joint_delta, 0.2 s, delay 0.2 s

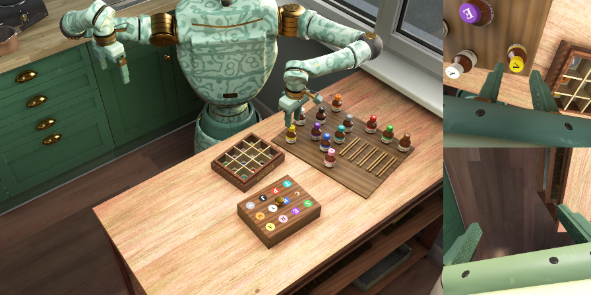R joints 165 78 -114 115 -132 160 -161, 362 -393 329, -1 1 -100, 74 67 0, 110. L joints 105 51 -92 124 126 -109 -32, 430 199 114, -1 0 -100, 64 -77 -1, 38. Torso joints 222. Base. Camera 1656 -99 1237, -71 2 -71, 7 100 -4

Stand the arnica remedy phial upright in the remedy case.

L459502495500448522489500 B500500500
